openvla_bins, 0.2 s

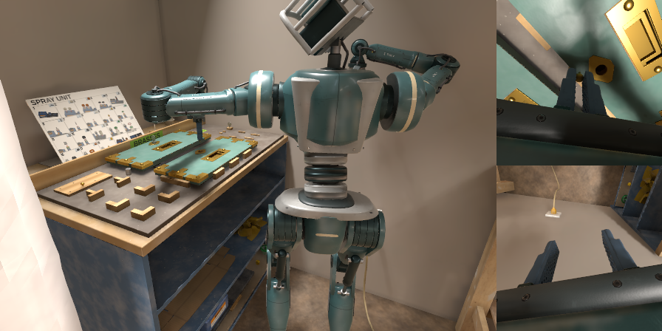R 430 -262 1214, 1 92 39, -99 -4 12, 60. L -200 -121 1217, 0 92 38, 20 37 -91, 11. Base. Camera 461, -1 -92 -39

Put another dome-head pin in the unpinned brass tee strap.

128 128 128 128 128 128 140 160 118 151 128 136 133 0 128 128 128
